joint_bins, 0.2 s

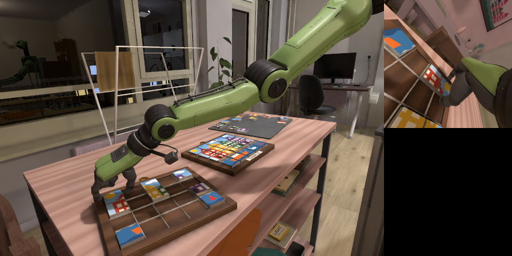R joints 41 26 36 -36 -6, 654 -508 35, 1 -40 -92, 98 -19 9, 34, tips 15 13 124, 15 80 126, 6 44 74, -10 40 66. Torso joints 812. Base. Camera 802 -15 335, -62 -73 -29, -75 66 -5

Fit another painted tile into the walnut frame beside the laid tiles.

124 130 141 119 130 91 128 128 128 128 128 128 128 128 128 128 128 128 128 128 128 128
